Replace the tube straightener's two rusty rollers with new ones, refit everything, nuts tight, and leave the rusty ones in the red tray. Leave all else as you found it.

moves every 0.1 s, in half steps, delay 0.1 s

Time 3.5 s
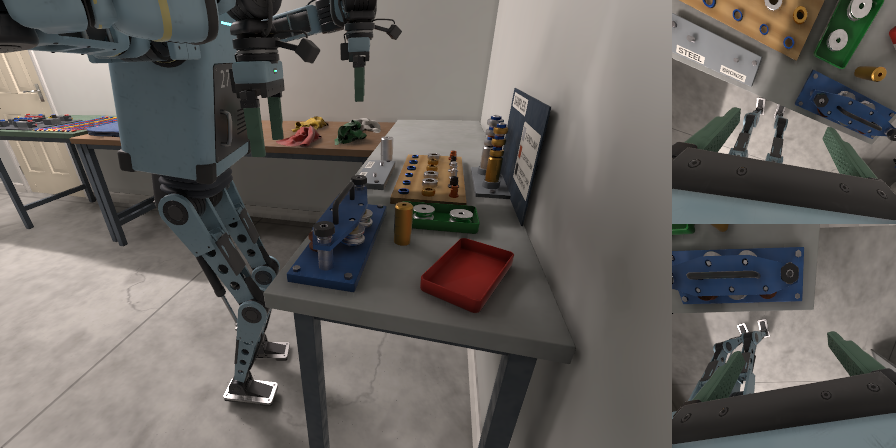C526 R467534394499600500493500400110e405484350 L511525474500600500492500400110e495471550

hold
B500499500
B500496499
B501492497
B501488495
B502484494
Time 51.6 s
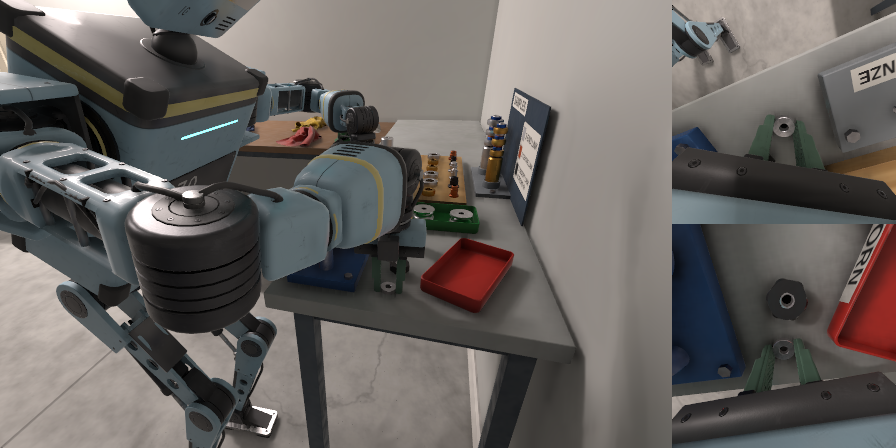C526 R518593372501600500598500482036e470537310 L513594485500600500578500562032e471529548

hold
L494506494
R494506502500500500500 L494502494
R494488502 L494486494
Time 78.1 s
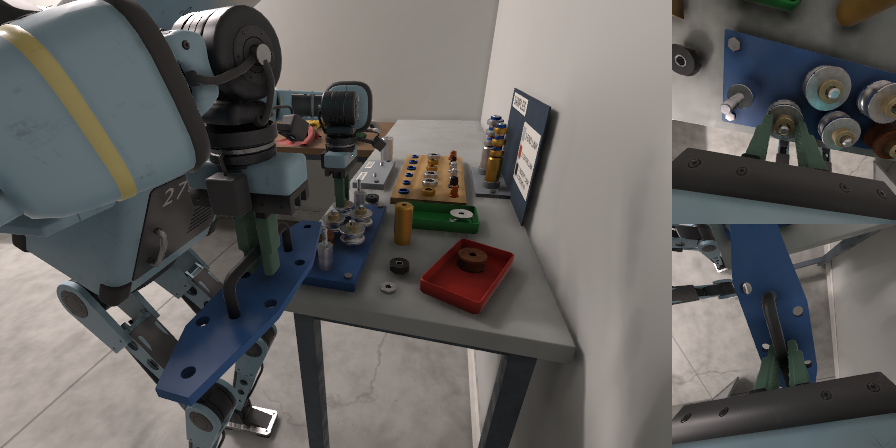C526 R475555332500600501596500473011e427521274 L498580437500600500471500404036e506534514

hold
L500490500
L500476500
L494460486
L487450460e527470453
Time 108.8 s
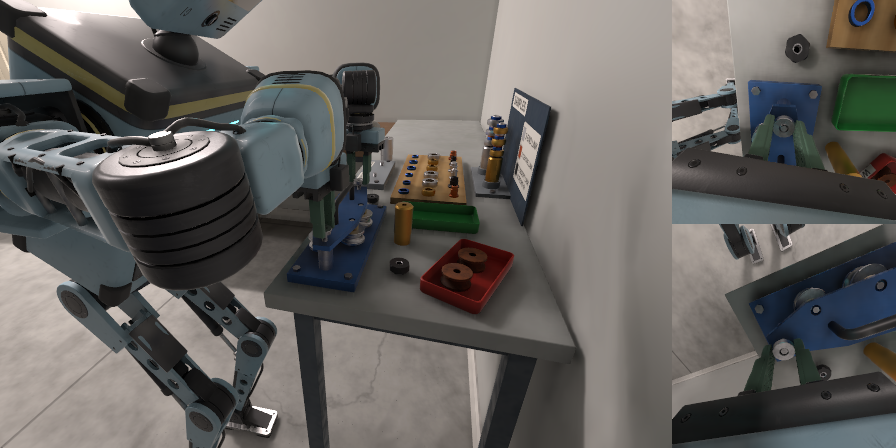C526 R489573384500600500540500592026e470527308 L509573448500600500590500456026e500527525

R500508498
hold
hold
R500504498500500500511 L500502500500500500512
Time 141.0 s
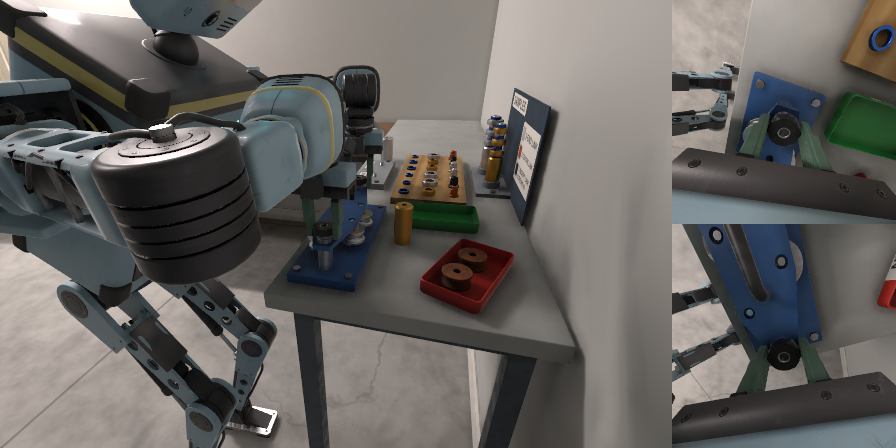C526 R489572384501600500585499448038e470523308 L509573448499600500592500461039e500526524

R498502498502614504500 L500500502500614498500
R498500498502614504500 L500500502500612498500e498500504
R498500500502614502500 L500500502500612498500
R498500500502614502500e498490498 L500500502500614498500
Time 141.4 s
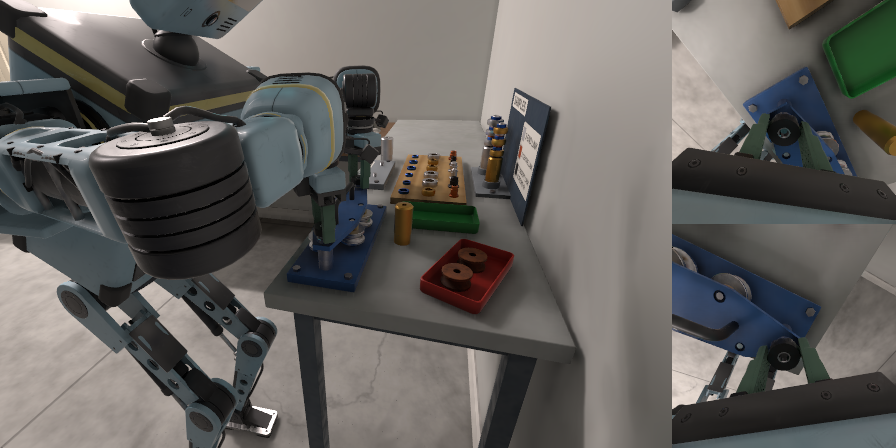C526 R489573384501600499517499401038e470522309 L509573448499600500533501406039e500526524

R498500500504614502500 L500500502500614498500
R498500500504614502500 L500500500500614498500
R498500500504610502500 L500500500500610500500e500502502
R498500500504592500500e496496494 L500500502500590500500
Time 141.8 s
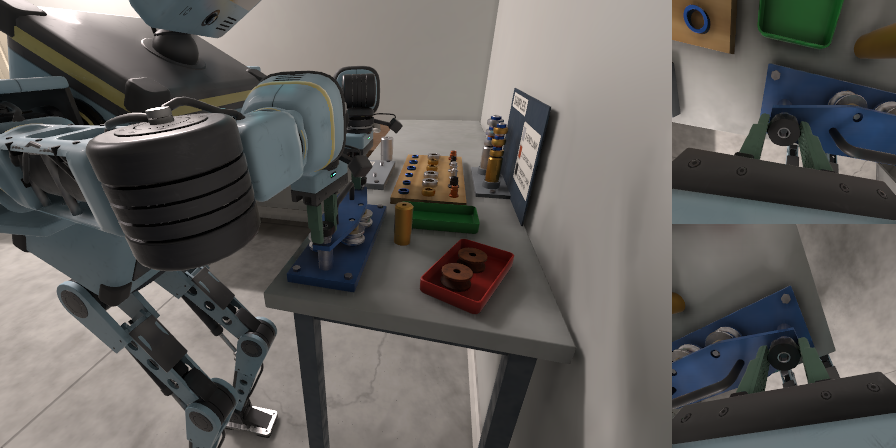C526 R489573384500600499439499421039e470521309 L509573448500600500452500412039e500527524

R500500500502566500500 L500500502500564500500
R500500498500536500500 L500500502500536500500
hold
L500500500500508500500
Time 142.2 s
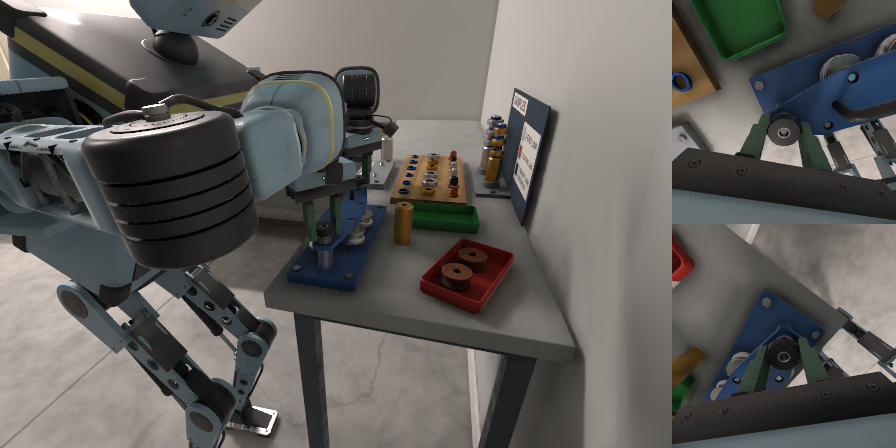C526 R489573384500600500414500449038e470521308 L509573448500600500424500435038e500527524

hold
R500500498500506500518 L500500500500508500518
hold
L500500500
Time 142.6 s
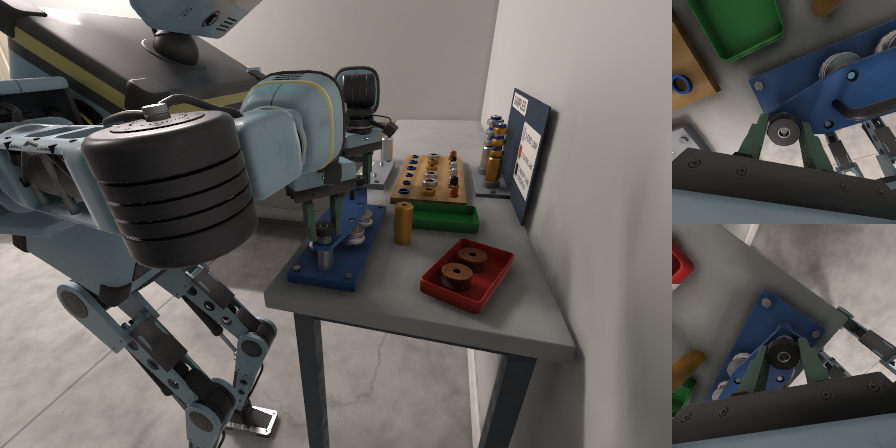C526 R489573384500600500413500450046e470521308 L509573448500600500422500438054e500527525

hold
R500496502 L500498500
R500480502 L500482500
R500460500 L500460500
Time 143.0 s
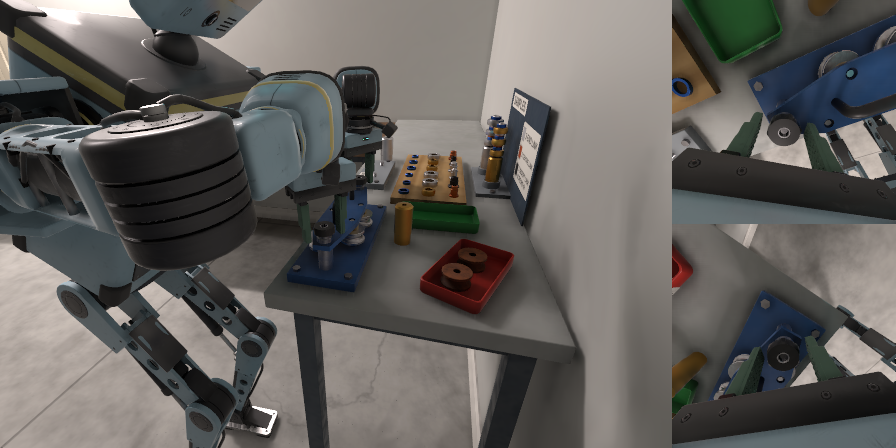C526 R489572384500600500412500452055e470520308 L509572448500600500421500439056e500527524

R500440494 L502438504
R501428482e486458488 L510428514e496464502
R501434448 L527436543
R500452418 L544452569
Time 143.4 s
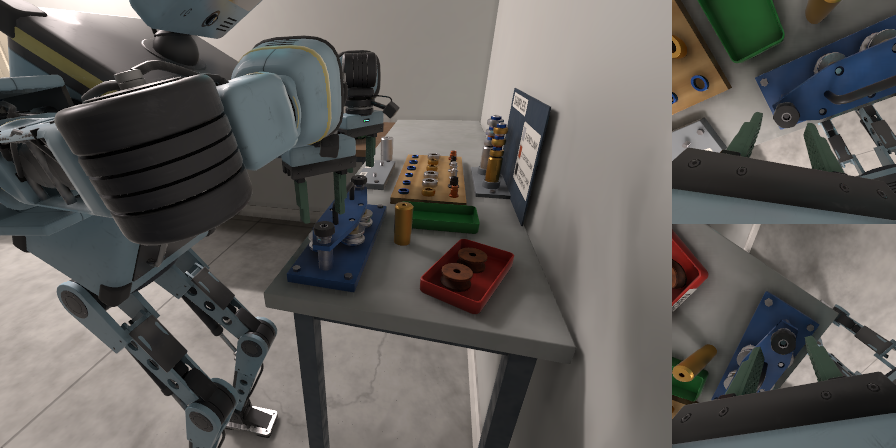C526 R489559381501600500412501452055e466512305 L511559451500600500421500439056e498521527

R500472422 L542472563
R502488446 L529488543
R503496474 L513498522
R500500492
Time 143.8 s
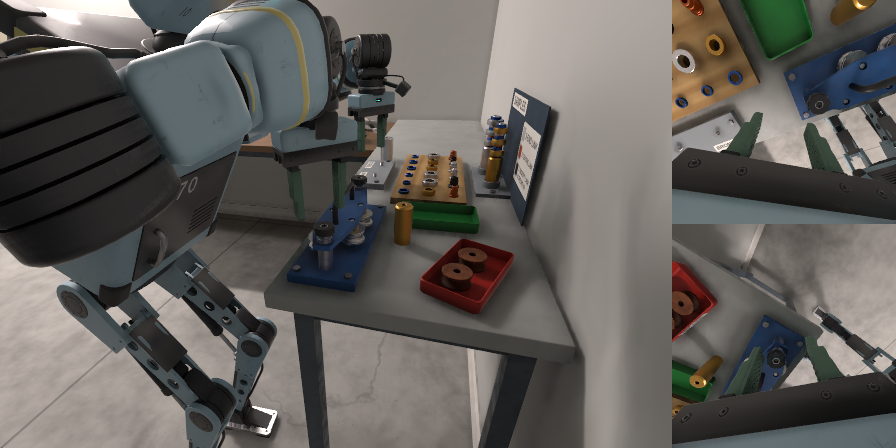C526 R489553366500600500412500452055e459512296 L518554463500600500421500439056e493521532

hold
L500500500
hold
hold
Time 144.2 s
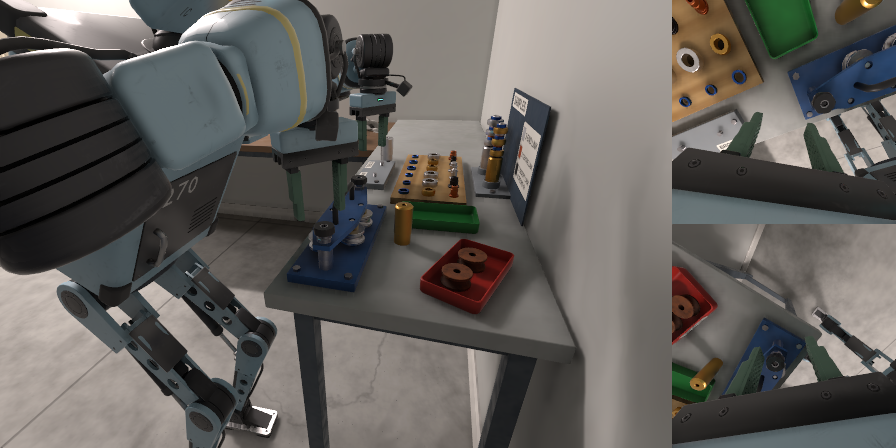C526 R489553366500600500412500452055e459512296 L518554463500600500421500439056e493521533

hold
hold
hold
hold
